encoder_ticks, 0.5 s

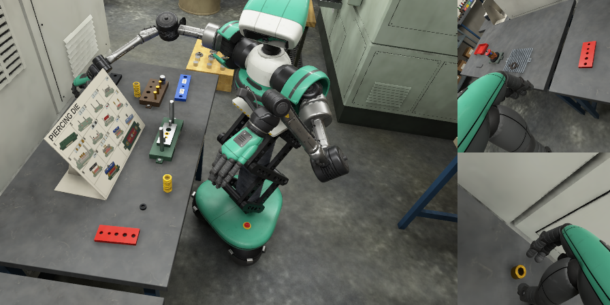R joints 103 60 -118 68 -120 56 -112, 595 -546 906, -6 -12 -99, 70 -71 4, 39, tips 15 19 124, 24 73 126, 6 74 125, -10 41 66, -22 39 59. L joints 70 59 -23 104 65 -105 25, 499 339 1189, 0 0 -100, -100 0 0, 96, tips 15 12 123, 21 -106 124, 4 -106 125, -13 -107 122, -28 -104 102. Torso joints 270. Base. Camera 930 758 1849, -50 -50 -70, -78 62 11
3215,2727,706,2821,685,2688,773,39,15,19,124,24,73,126,6,74,125,-10,41,66,-22,39,59,2850,2714,1791,3236,2788,857,2333,96,15,12,123,21,-106,124,4,-106,125,-13,-107,122,-28,-104,102,270,0,0,2048

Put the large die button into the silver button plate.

3178,2711,703,2798,676,2656,796,23,15,27,124,24,62,126,6,64,125,-10,41,66,-21,39,59,2850,2715,1792,3236,2788,857,2333,96,15,12,123,21,-106,124,4,-106,125,-13,-107,122,-28,-104,102,270,0,0,2048
